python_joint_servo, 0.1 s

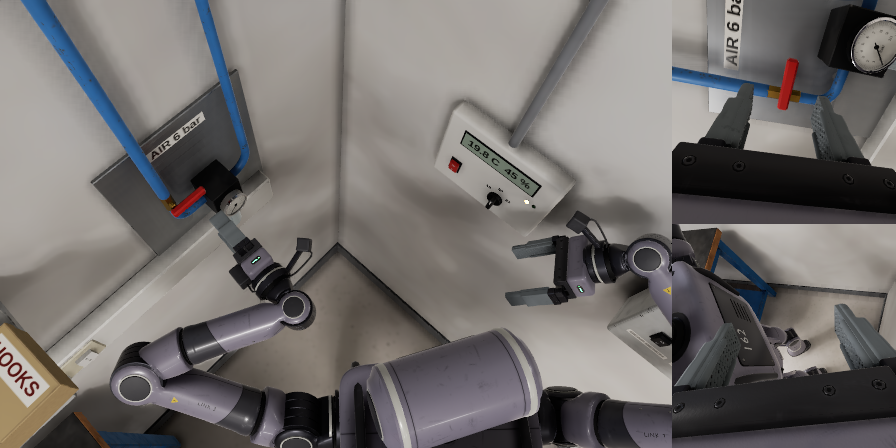R joints 15 144 18 110 14 72 -41, 281 -150 1363, 9 74 -67, 90 -34 -26, 94. L joints 146 65 -105 140 -140 114 -5, 384 377 1364, 76 65 -1, 1 -2 -100, 58. Torso joints 425. Camera 10 187 2241, 39 -2 -92, -3 -100 1
right.servo_j([0.267, 2.518, 0.311, 1.918, 0.245, 1.255, -0.713])
right.gripper.move(0.094)
left.servo_j([2.551, 1.134, -1.826, 2.442, -2.436, 1.996, -0.094])
left.gripper.move(0.058)
torso.move(0.425)

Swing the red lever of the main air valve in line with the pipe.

left.servo_j([2.556, 1.135, -1.832, 2.438, -2.452, 2.014, -0.114])
